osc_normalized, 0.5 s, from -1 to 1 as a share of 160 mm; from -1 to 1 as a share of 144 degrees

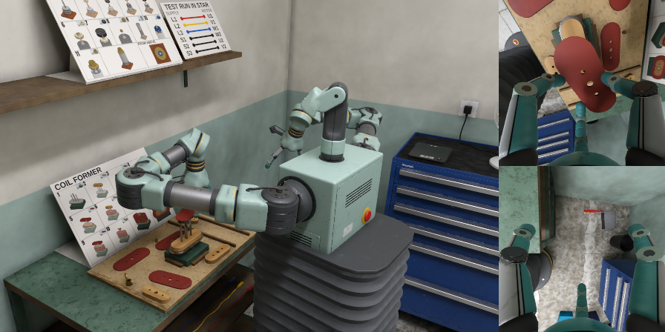R 430 -356 205, 39 -14 -91, -28 -96 2, 142, tips 0 -82 147, 71 41 147, -71 41 147. L 440 129 183, 9 -3 -100, 93 37 8, 59, tips 0 41 146, 30 -19 146, -30 -19 146. Camera -520 998 878, 59 -71 -39, -76 -65 1

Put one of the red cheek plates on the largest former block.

[-0.002, 0.002, 0.002, 0.000, 0.000, 0.000, -1.00, 0.000, 0.000, 0.000, 0.000, 0.000, 0.000, 0.000, 0.000, 0.000, -0.027, 0.105, -0.091, 0.010, -0.001, -0.040, 0.37, 0.000, 0.000, 0.000, 0.000, 0.000, 0.000, 0.000, 0.000, 0.000]
